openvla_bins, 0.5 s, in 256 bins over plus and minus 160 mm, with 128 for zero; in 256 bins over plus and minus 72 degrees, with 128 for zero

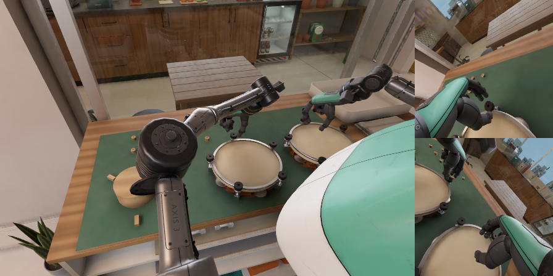R 366 -49 751, 2 77 63, -62 -49 62, 36, tips 15 21 124, 24 73 126, 7 72 125, -10 40 66, -22 39 60. L 94 -27 767, 1 77 64, 66 47 -58, 32, tips 15 -23 124, 24 -71 126, 6 -70 125, -9 -40 66, -22 -39 60. Base. Camera 569, -1 -77 -64

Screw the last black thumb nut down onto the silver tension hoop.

128 128 128 128 128 128 96 128 128 128 128 128 128 128 128 128 128 128 128 128 128 128 128 128 128 128 125 126 84 128 128 128 128 129 128 128 128 128 128 128 128 128 128 128 128 128 128
